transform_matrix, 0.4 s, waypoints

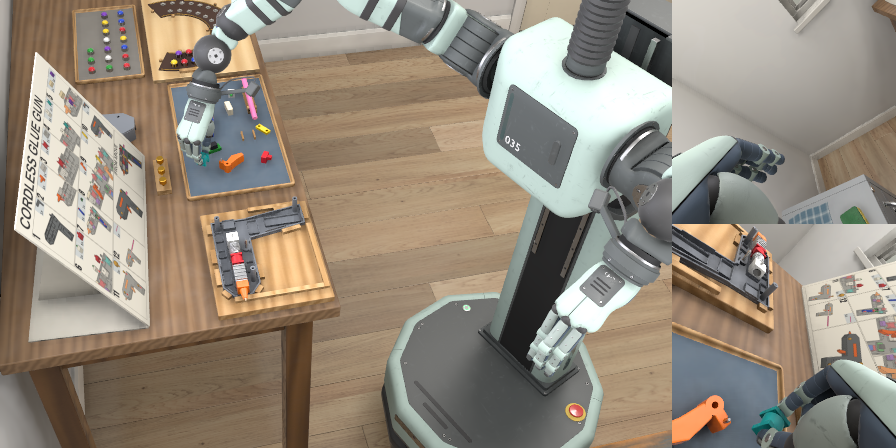R 484 -482 37, -1 0 -100, 85 52 -1, 0, tips 13 29 104, 14 47 105, 6 37 54, -9 35 48. L 419 308 306, 0 0 -100, -100 0 0, 81, tips 13 10 103, 18 -89 104, 3 -89 105, -11 -90 102. Base. Camera 1007 569 1096, -44 -53 -73, -80 60 4
right matrix: -0.521 0.854 -0.012 0.484 0.854 0.521 -0.003 -0.482 0.004 -0.012 -1.000 0.037; gripper: 0.000; thumb: 0.013 0.029 0.104; index: 0.014 0.047 0.105; middle: 0.006 0.037 0.054; ring: -0.009 0.035 0.048
left matrix: -0.002 -1.000 -0.002 0.419 -1.000 0.002 0.000 0.308 0.000 0.002 -1.000 0.306; gripper: 0.081; thumb: 0.013 0.010 0.103; index: 0.018 -0.089 0.104; middle: 0.003 -0.089 0.105; ring: -0.011 -0.090 0.102
base: 0.000 0.000 0.000

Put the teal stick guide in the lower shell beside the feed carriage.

right matrix: -0.662 0.749 -0.010 0.496 0.749 0.662 -0.004 -0.434 0.004 -0.011 -1.000 0.068; thumb: 0.015 0.041 0.100; index: 0.015 0.036 0.101; middle: 0.006 0.038 0.053; ring: -0.009 0.036 0.047
left matrix: -0.002 -1.000 -0.002 0.418 -1.000 0.002 0.000 0.308 0.000 0.002 -1.000 0.306
